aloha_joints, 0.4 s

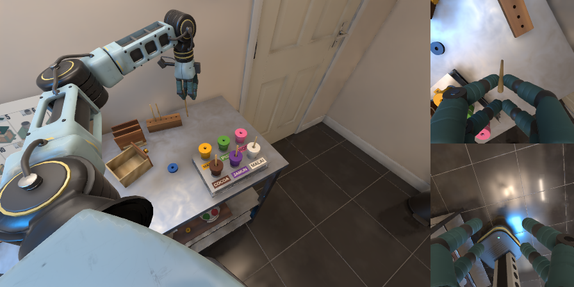R joints 78 73 -78 87 -94 90 -37, 479 -449 977, 0 -1 -100, -64 -77 1, 48, tips 19 -32 131, 19 32 132, -19 32 131, -19 -32 131. L joints 89 67 -78 79 -93 100 38, 505 447 1049, 0 1 -100, 90 44 1, 1, tips 19 7 132, 19 -10 132, -19 -6 131, -19 6 131. Torso joints 727. Base. Head 36 50. Camera 116 45 1423, 52 38 -77, 59 -81 0
[1.546, 1.171, -1.366, 1.379, -1.627, 1.743, 0.657, 0.01, 0.019, 0.007, 0.132, 0.019, -0.010, 0.132, -0.019, -0.006, 0.131, -0.019, 0.006, 0.131, 1.355, 1.283, -1.358, 1.525, -1.642, 1.571, -0.646, 0.43, 0.019, -0.032, 0.131, 0.019, 0.032, 0.132, -0.019, 0.032, 0.131, -0.019, -0.032, 0.131, 0.727, 0.000, 0.000, 0.000, 0.626, 0.871]

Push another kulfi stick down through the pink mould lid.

[1.596, 0.954, -1.374, 1.439, -1.589, 1.786, 0.939, 0.00, 0.019, 0.001, 0.129, 0.019, -0.001, 0.128, -0.019, -0.001, 0.129, -0.019, 0.001, 0.129, 1.357, 1.284, -1.357, 1.526, -1.641, 1.574, -0.646, 0.43, 0.019, -0.032, 0.131, 0.019, 0.032, 0.132, -0.019, 0.032, 0.132, -0.019, -0.032, 0.131, 0.725, 0.000, 0.000, 0.000, 0.625, 0.871]
